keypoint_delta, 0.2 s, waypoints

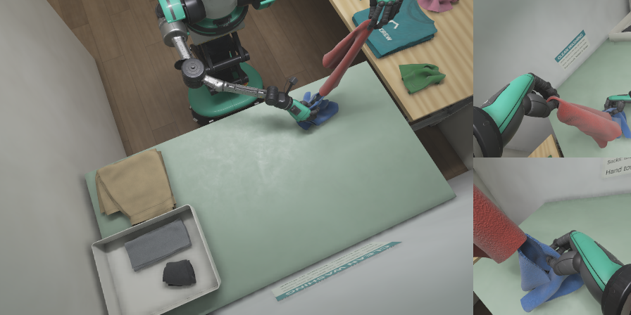R 317 1131 562, 69 61 39, 52 -4 -85, 0, tips 18 47 121, 26 57 125, 4 54 124, -13 51 122, -28 53 110. L 409 732 655, 3 96 -29, -10 29 95, 0, tips 16 -45 123, 26 -57 126, 4 -56 125, -13 -50 121, -28 -52 110. Base. Camera 1206, -2 96 29, 100 2 0

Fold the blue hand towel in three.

R499506499499503500499503500t501525486i494481492m500493496r500500500l500500500 L500495502499499499499499499t503473484i494520491m500510495r500500500l500500500 B500500500
